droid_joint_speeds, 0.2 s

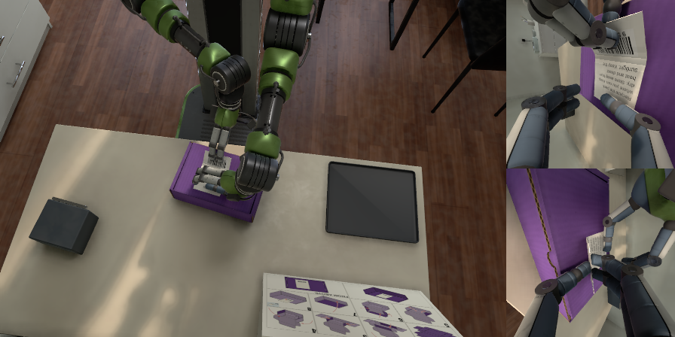R joints -51 2 89 -11 -86 62, 462 66 105, 78 -14 -61, 60 -11 79, 0, tips 0 -6 144, 12 6 146, -12 6 146. L joints -5 18 69 14 -89 -98, 543 45 110, -17 -79 -58, 12 57 -81, 29, tips 0 23 145, 12 -23 147, -12 -23 146. Torso joints 757. Base. Camera 879 193 1034, -39 -3 -92, -12 99 2

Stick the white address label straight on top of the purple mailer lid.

[0.01, 0.00, -0.01, 0.00, 0.00, -0.01, 1.00, 0.000, 0.000, 0.000, 0.000, 0.000, 0.000, 0.000, 0.000, 0.000, 0.00, 0.02, -0.10, 0.00, 0.08, -0.02, 0.77, 0.000, 0.000, 0.000, 0.000, 0.000, 0.000, 0.000, 0.000, 0.000, 0.000, 0.000, 0.000, 0.00]
